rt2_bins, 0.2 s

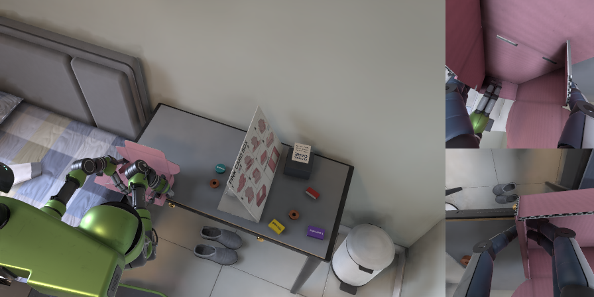R 535 -137 42, 15 -8 -98, 15 99 -6, 5, tips 0 -5 144, 12 17 146, -12 17 146. L 583 42 53, 6 -70 -71, 97 20 -12, 126, tips 0 83 140, 12 -80 141, -12 -85 140. Base. Camera -199 -528 1633, 54 10 -84, 20 -98 1

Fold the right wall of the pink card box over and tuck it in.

0 128 128 126 121 129 128 255 128 128 128 128 128 128 128 128 128 128 128 128 128 128 128 0 128 127 128 128 130 128 128 129 128 128 128 128
